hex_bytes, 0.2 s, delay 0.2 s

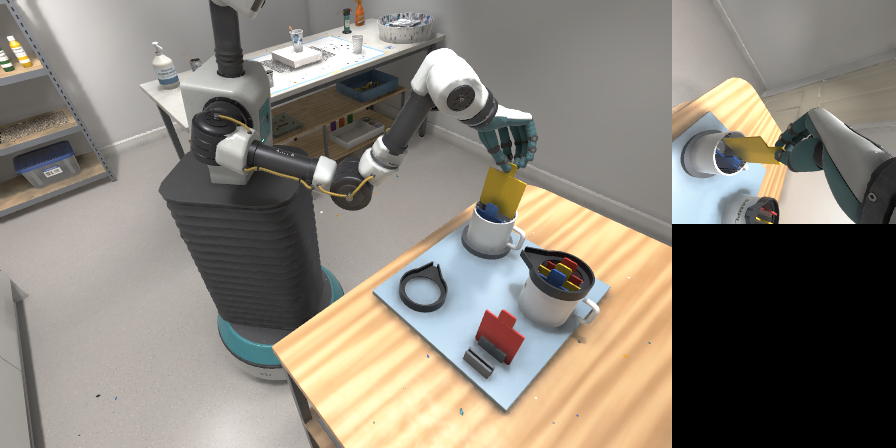R 316 411 597, 36 88 -29, 74 -8 67, 0, tips 15 41 125, 21 55 126, 3 55 126, -13 49 122, -28 50 110. Base. Camera 647, -4 68 73, 100 6 0

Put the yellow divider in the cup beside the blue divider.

8A97FA9098287E07E8FFF800800800800800800800800800800800800800800800800800800
